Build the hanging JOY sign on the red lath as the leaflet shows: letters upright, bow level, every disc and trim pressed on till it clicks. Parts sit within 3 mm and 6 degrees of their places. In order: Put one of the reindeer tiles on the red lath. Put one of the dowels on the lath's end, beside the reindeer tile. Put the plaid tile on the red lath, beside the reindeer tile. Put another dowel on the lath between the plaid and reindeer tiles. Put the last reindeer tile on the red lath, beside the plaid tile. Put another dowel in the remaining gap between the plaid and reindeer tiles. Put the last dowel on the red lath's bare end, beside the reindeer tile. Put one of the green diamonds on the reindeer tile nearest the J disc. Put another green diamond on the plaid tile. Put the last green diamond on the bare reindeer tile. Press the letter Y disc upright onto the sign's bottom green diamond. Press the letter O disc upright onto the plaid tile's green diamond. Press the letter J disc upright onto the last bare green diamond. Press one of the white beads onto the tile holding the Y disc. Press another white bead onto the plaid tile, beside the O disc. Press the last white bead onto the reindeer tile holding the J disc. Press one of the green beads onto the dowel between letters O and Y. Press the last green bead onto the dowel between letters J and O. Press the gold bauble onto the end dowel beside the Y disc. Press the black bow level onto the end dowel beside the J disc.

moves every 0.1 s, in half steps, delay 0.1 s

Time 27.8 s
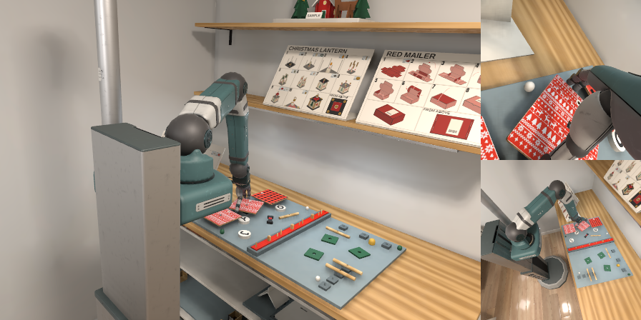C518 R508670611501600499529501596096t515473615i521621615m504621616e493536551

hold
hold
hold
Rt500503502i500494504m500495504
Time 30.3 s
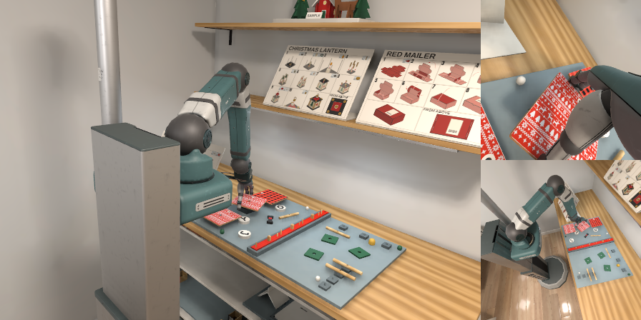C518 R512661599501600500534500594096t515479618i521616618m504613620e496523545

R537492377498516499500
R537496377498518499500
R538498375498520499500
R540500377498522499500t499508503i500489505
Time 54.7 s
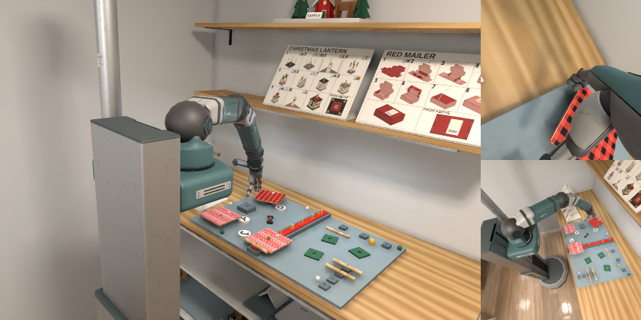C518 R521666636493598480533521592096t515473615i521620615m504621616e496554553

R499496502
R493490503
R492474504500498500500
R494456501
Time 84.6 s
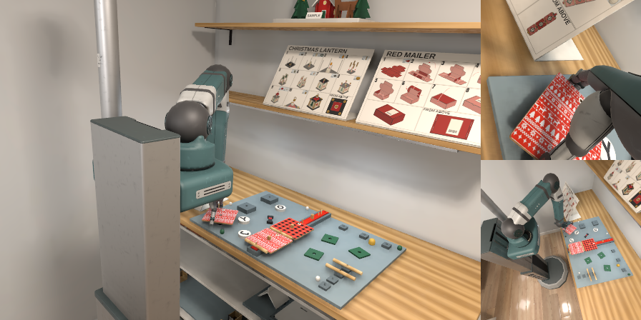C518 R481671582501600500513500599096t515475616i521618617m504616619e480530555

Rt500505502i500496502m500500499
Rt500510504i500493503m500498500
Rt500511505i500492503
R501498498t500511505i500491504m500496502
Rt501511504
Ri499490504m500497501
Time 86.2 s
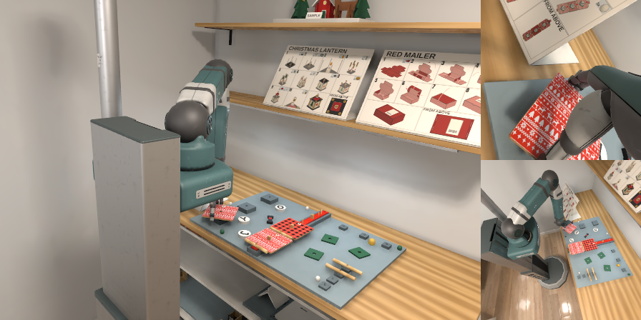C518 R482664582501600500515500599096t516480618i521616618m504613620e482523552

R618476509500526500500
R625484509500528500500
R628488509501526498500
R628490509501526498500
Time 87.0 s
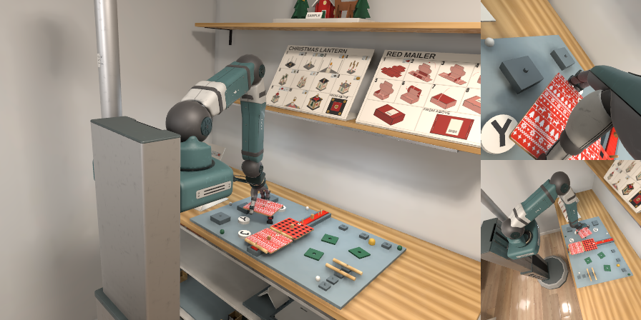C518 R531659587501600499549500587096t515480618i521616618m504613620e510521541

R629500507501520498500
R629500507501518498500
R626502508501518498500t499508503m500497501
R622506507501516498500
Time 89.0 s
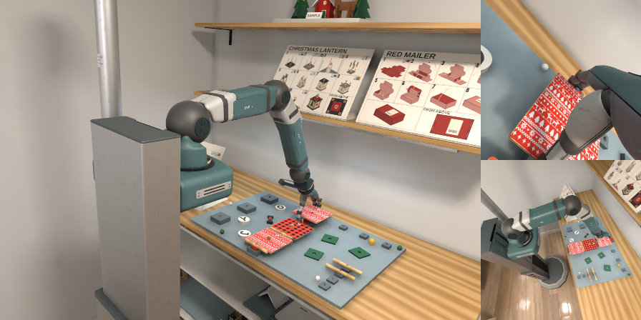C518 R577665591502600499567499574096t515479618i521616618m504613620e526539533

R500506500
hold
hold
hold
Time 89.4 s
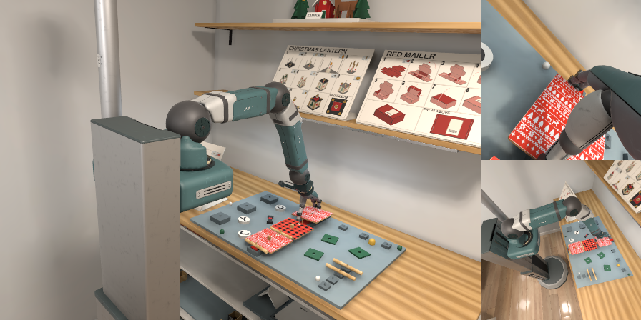C518 R577667591502600499567499574096t515479618i521616618m504612620e527540534

R500498497t500504502i500496502m500499501
R501496498t501500500i500500501m500500501
R500496500t500498499i500502499m500502499
Rt500496497i500503497m500504496
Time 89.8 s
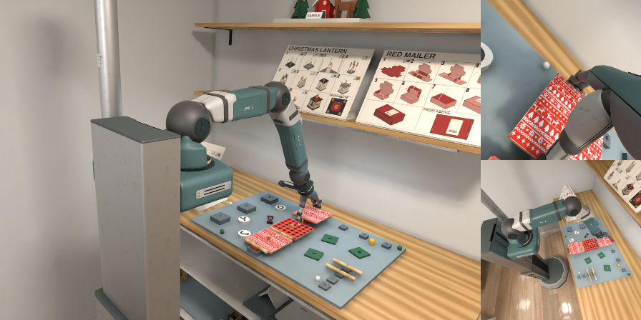C518 R577666590502600499567499574096t516478617i521618618m504614621e526539533

R500498500t501496497i500503497m500504496
Rt499497498i500502498
Rt500498499m500503499
Rm500503499
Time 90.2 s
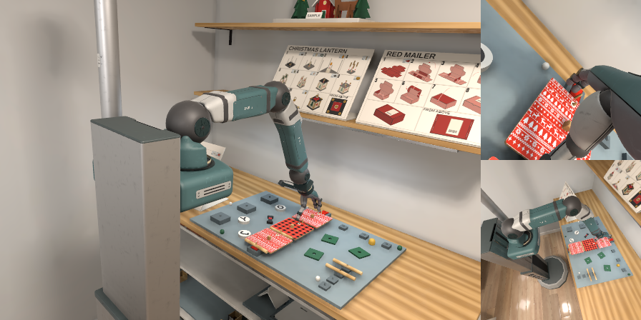C518 R577666590502600499567499574096t515473615i521620615m504618617e526539533

R500496500m500503499
R500476500
R500454500
R500442500m500501500
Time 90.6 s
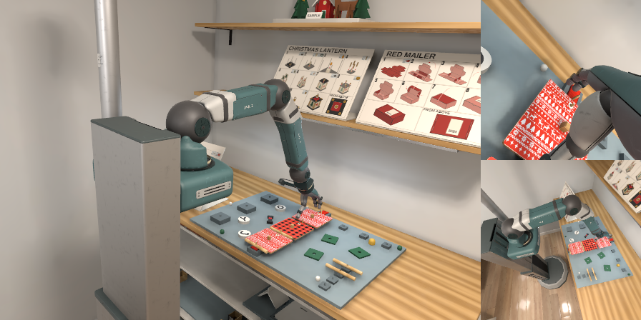C518 R577661590502600499567499574096t515473615i521620615m504620616e526535533

R500446500
R500466500
hold
hold
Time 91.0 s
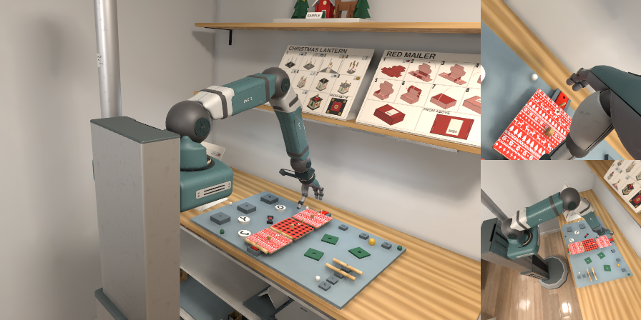C518 R577654590502600499567499574096t515473615i521620615m504621616e525528532

hold
Rm500499500
Rt500503502i498496503m500483503
Rt502508505i496491506m500446494
Rt502512507i495487508m501432473
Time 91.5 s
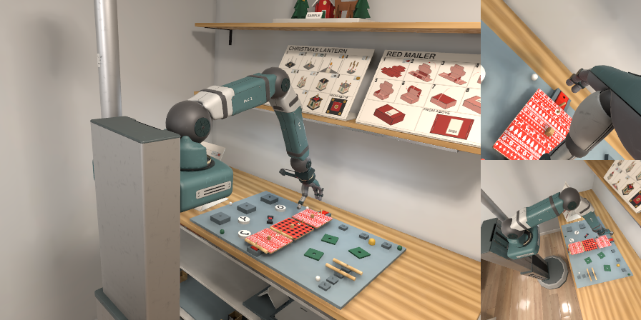C518 R577654590502600499567499574096t516476616i519617618m504598618e525528532

Rt500512506i496489506m502446460
Rt500508504
Rt499504502
Rt499501501m501498493
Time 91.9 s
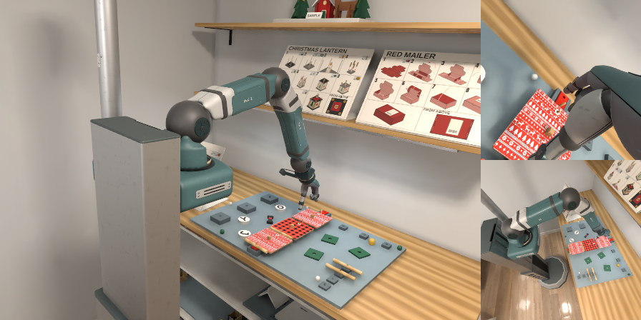C518 R577654590502600499567499574073t516487623i515606624m506544579e525528532

Rm500499495
R503494475502506501500t499512502i499488502
R509488428502514501500t500514502i500488502
R512486392503520502500t500513501i500486499
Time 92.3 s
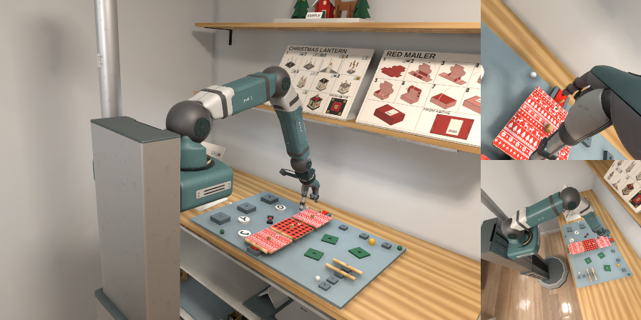C518 R578653584502600500571499571060t515495624i515596626m506544575e526525529

R513490377502524504500t500508500i500489492
R513496377502526504500i500488485
R515500377502526504500i501489484
R517502375502528504500t500500497i501490490
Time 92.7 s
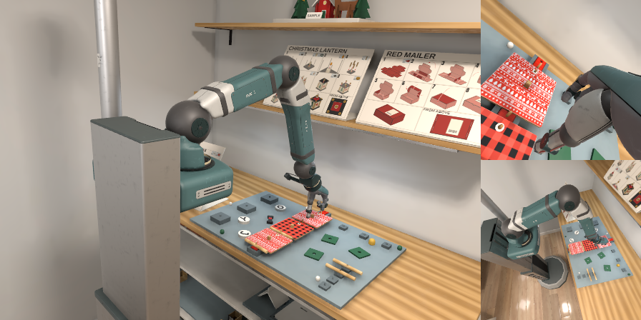C518 R580652560500600502582499557042t515504625i516579611m506543574e531518519

R517502375502528504500t500504493i501491496
R517504375503530502500t501511486i501495500
R515506374503530502500t500511484i500496500
R515508374503530502500t500510488i500498500
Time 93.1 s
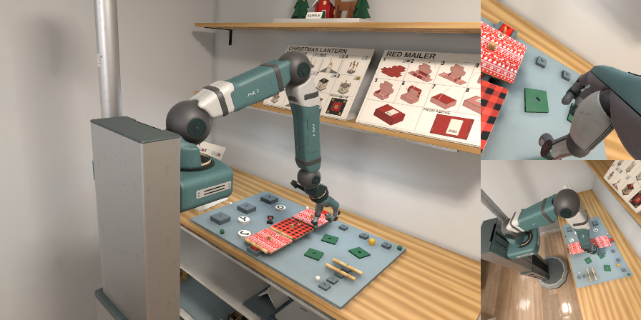C518 R583652535499600505592499538028t516515612i517571608m506543574e537515507

R515510374503532502500t500508494
R515512374503532502500t499499501i500498500
R515514374502532501500t500503500i501494498m500500498
R515524377503532500500t501503499i500501500m501500500
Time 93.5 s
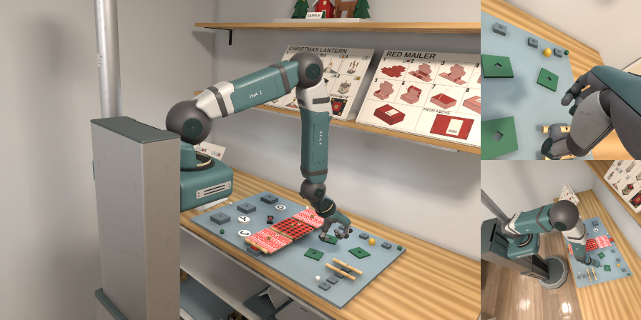C518 R585655510499600508599500516022t515519608i517568607m506543574e543516493

R514540383503532500500i500502500
R510538412503524500500t501503499m500500501
R506520453500512500500
R501504484
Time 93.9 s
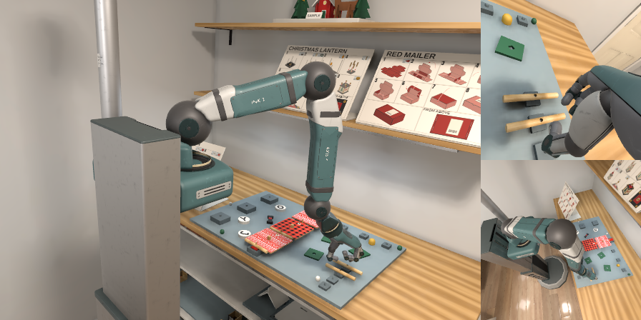C518 R588661493500599510600500499017t517524606i517570607m506543574e547521483

hold
hold
hold
hold
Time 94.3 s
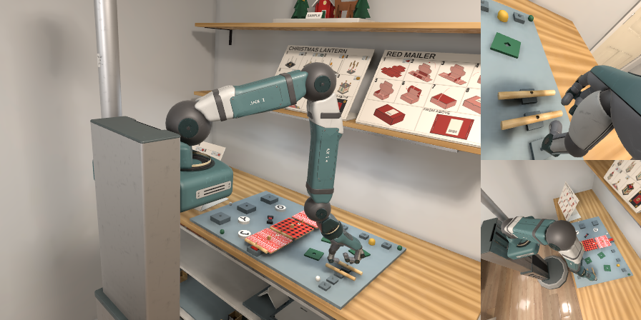C518 R587661492500600510600500499017t517524606i517570607m506543574e547521482

R500500500
hold
hold
R500524514500496500500
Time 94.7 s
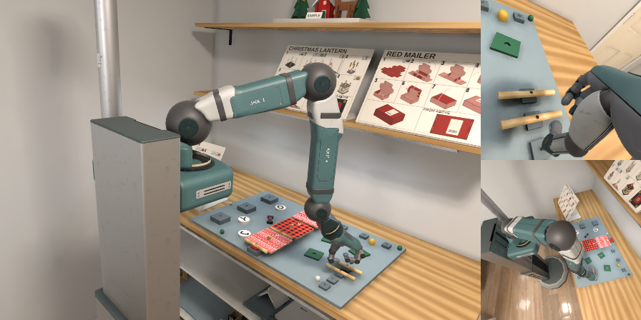C518 R587661492500600510600500499017t517524606i517570607m506543574e547522482

R501544527500494500500
R501546523
R501532508500498500500
R499526502
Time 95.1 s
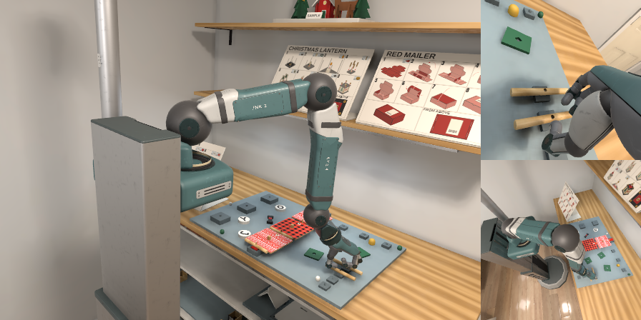C518 R588669496500600510600500502017t517524606i517570607m506543574e549529485

R497524500
R500516500
R502506501
hold
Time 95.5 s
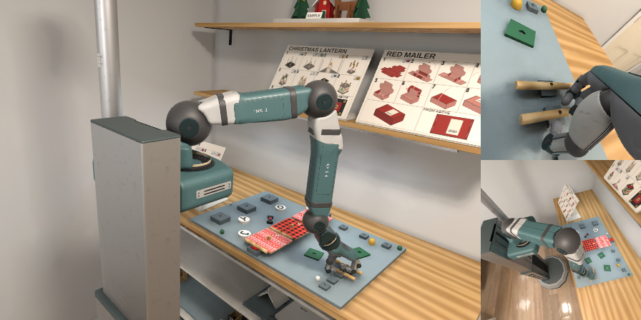C518 R588673496500600510600500502017t517524606i517570607m506543574e550533485

hold
hold
hold
Rt500505500i500495500
hold
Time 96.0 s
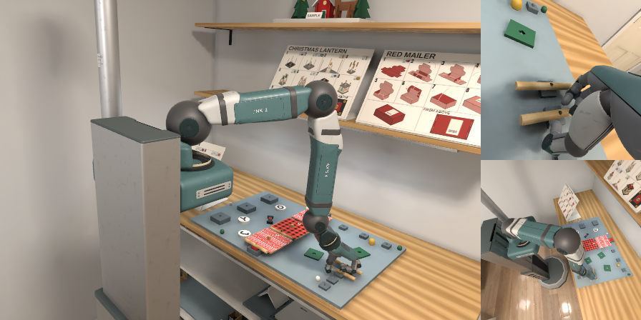C518 R588672496500600510600500502016t517525606i517569607m506543574e550533485

Rt501504500
Ri501495500
hold
Rt500502500i501495500
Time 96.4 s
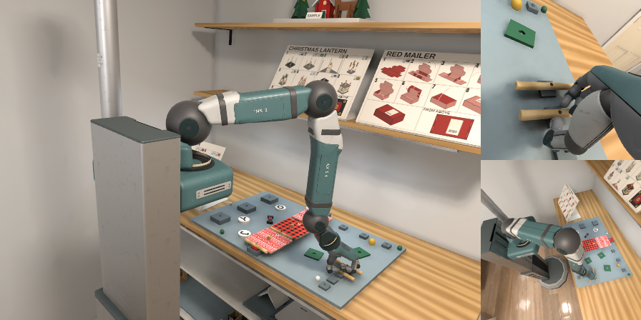C518 R588672496500600510600500502009t518529606i518563608m506543574e550533485

Rt500503500i500495500
Rt500503500i500495500
Rt500503500i500495500
Rt500503500i501495500
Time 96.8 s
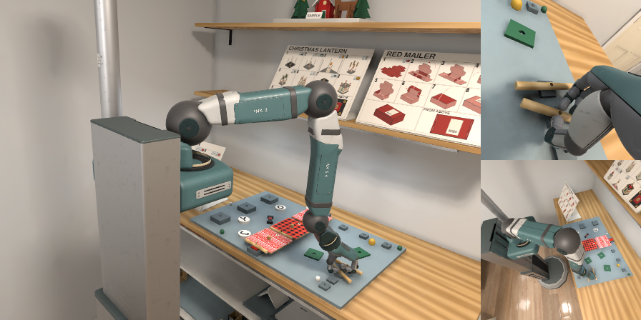C518 R588672496500600510600500502003t518533607i518557608m506543574e550533485

Rt500499500i500499500
Rt500501498i500498498m500500499
Rt500502498i500497497m500500497
hold
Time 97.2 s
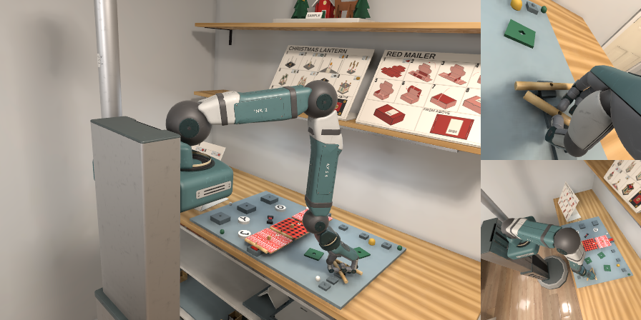C518 R588672496500600510600500502002t518533606i519556608m506543573e550533485

Rt500503499i500496498m500500497
Ri501496499m500500497
Rm500500497
Ri501496498m500500497
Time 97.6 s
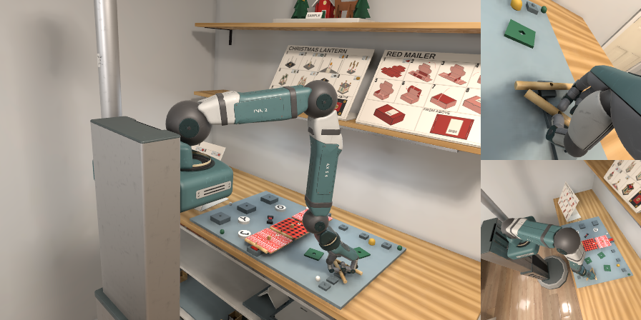C518 R588672496500600510600500502001t518534606i519557608m506543569e550533485

R500500500496494499500
R499500502488484499500m500500497
R500500503488482499500
R500500503493490500500
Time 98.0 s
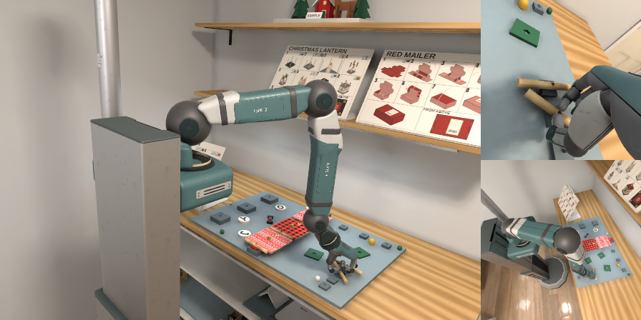C518 R588672496500600504599500511001t518534606i519557608m506543566e550532486

R500500500m500501499
hold
hold
R500494500
R500486500
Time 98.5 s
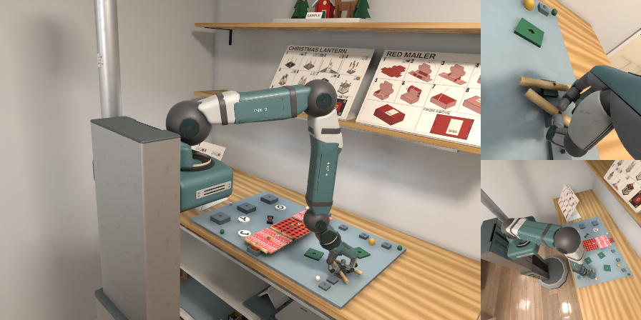C518 R588672496500600503599500512002t518534606i519557608m506544565e550532486

R500476500
R498468506500498500500
R493456539500490500500
R483452576500482500500
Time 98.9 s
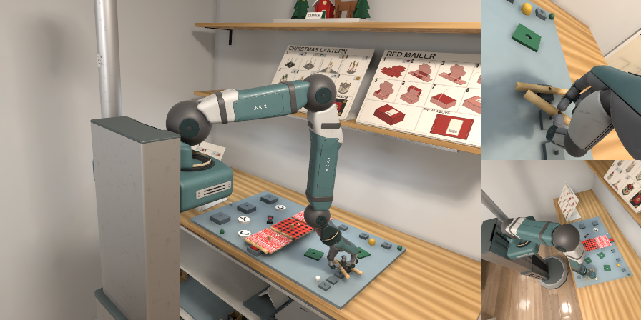C518 R587667497500600503599500513002t518534606i519557608m506544565e548526488

R477460603500476500500
R473474615500472500500
R472484620500472500500
R474488621500472500500
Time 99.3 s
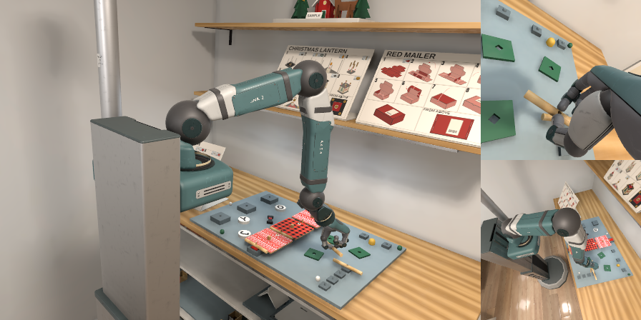C518 R583659518500600502595500530002t518534606i519557608m506544565e542520501

R471492621500472500500
R470494623500474500500
R470498623502474501500
R470500623500476500500
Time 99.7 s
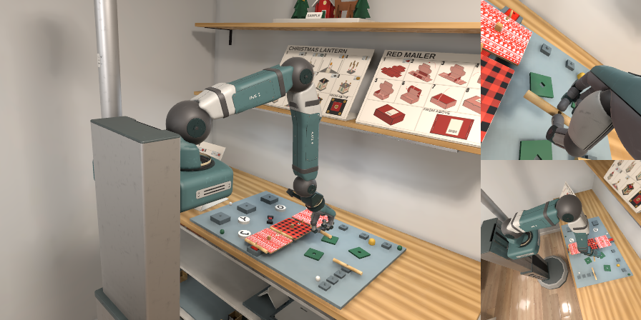C518 R577658542499600502588500548002t518534606i519557608m506544565e535520515

R470502623500476500500
R471504619500478500500
R475516599501482498500
R482526575501486498500
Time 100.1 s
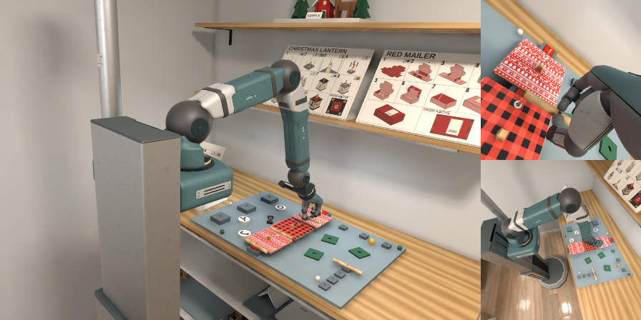C518 R572659566498600501578500562002t518534606i519557608m506544565e529524526

R487520542
hold
R498500503
hold
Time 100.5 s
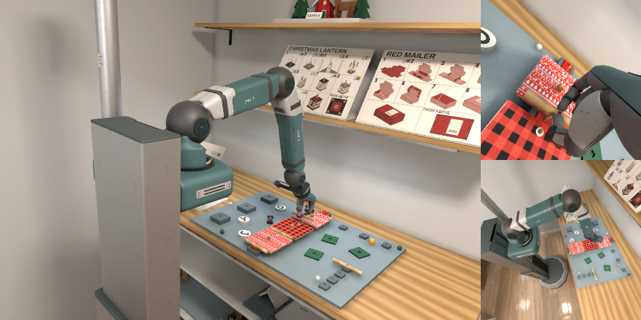C518 R570662573499600502575500566002t518534606i519557608m506544565e528528529

R499500502502502501500
R500502500505508503500
R502504501508514506500
hold
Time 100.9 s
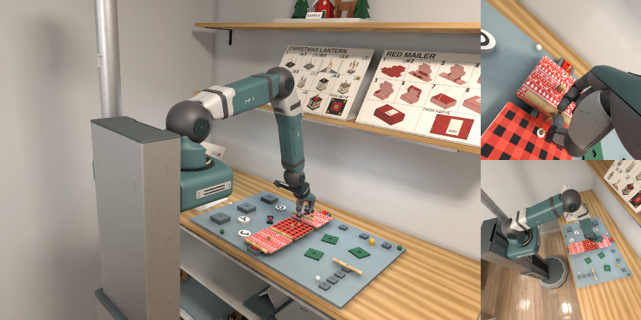C518 R570662574497600504578499563002t518534606i519557608m506544565e528528529

R500502500
R500506500
R500510500
R500512500
